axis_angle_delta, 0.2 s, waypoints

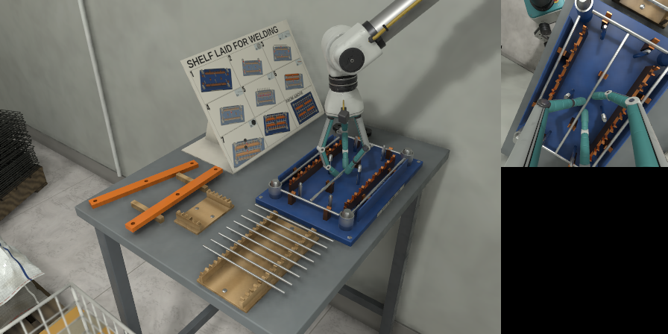R 216 -653 40, -9 8 -99, 73 -67 -12, 20, tips 0 -3 197, 20 12 200, -20 12 200. Base. Camera 468 233 640, -3 -84 -55, -100 5 -3

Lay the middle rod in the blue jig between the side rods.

position: 0.0 0.0 0.0; gripper: 2.6; thumb: 0.0 -0.5 0.2; index: 0.2 0.1 0.0; middle: -0.2 0.1 0.0
